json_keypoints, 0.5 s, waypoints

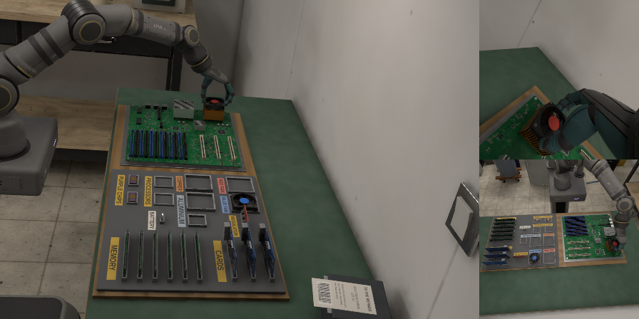R 620 254 83, 0 0 -100, 100 1 0, 53, tips 13 6 105, 20 72 106, 6 72 105. Base. Camera 411 -1322 798, 17 85 -49, 98 -12 13
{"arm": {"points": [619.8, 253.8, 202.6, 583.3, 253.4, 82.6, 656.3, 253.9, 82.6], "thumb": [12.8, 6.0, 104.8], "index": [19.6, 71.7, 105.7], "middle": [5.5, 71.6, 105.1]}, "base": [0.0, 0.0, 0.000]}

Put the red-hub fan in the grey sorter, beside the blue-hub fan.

{"arm": {"points": [617.9, 254.0, 220.6, 588.7, 253.7, 100.6, 646.9, 254.1, 100.6], "thumb": [13.8, 23.2, 102.8], "index": [18.9, 63.6, 105.6], "middle": [5.4, 62.2, 103.3]}, "base": [0.0, 0.2, 0.000]}
